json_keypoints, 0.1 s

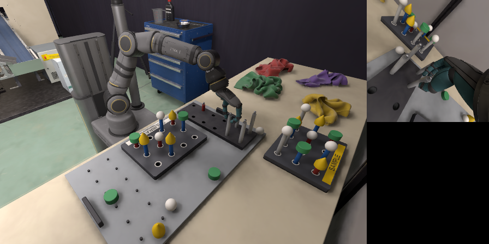R 525 204 107, 0 0 -100, 100 0 0, 17, tips 13 25 105, 20 54 105, 6 54 105. Base. Camera 799 -297 514, -57 55 -61, 70 71 -1
{"arm": {"points": [525.2, 203.6, 227.5, 506.5, 203.7, 107.5, 543.3, 203.6, 107.4], "thumb": [13.0, 24.9, 104.6], "index": [20.1, 54.3, 105.4], "middle": [5.5, 54.2, 105.4]}, "base": [0.0, 0.0, 0.000]}

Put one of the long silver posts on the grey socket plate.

{"arm": {"points": [524.9, 203.5, 223.8, 510.5, 203.5, 103.8, 538.7, 203.5, 103.7], "thumb": [13.0, 29.9, 104.6], "index": [20.1, 49.3, 105.4], "middle": [5.5, 49.2, 105.4]}}
